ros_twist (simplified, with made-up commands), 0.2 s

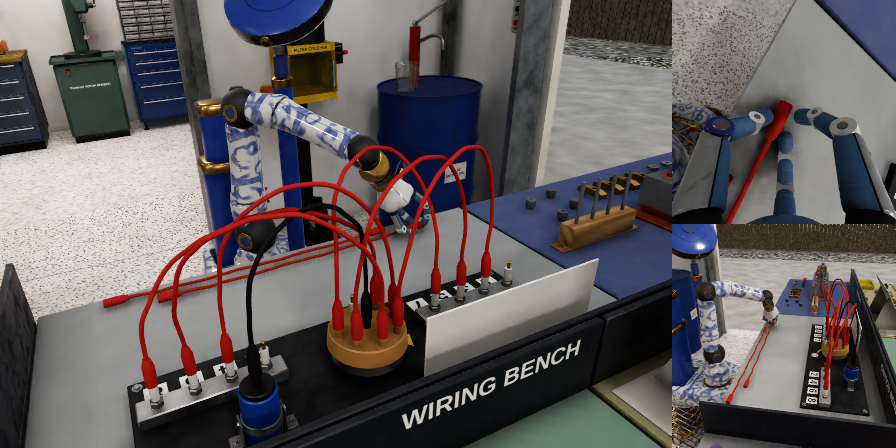R 308 344 19, 3 55 -84, 100 4 6, 26, tips 0 -23 146, 19 11 147, -14 11 144. Base. Camera 1258 -283 592, -82 36 -45, 42 91 -4

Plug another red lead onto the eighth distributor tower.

twist: {linear: {x: -0.002, y: 0.001, z: -0.020}, angular: {x: 0.00, y: 0.00, z: 0.00}}
gripper: {position: 0.020}
thumb: {thumb_x: 0.000, thumb_y: 0.012, thumb_z: 0.000}
index: {index_x: -0.007, index_y: -0.004, index_z: 0.000}
middle: {middle_x: 0.017, middle_y: -0.011, middle_z: 0.000}
cmd_vel: {linear: {x: 0.000, y: 0.000}, angular: {z: 0.00}}
